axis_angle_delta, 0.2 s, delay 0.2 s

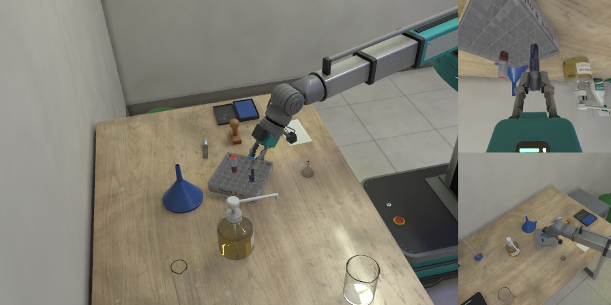R 887 324 101, 56 22 -80, -38 93 -1, 16. Camera 1092 1304 958, -11 -77 -63, -98 20 -6

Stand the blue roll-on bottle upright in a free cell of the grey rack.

position: -0.1 0.0 -0.9; gripper: 0.0
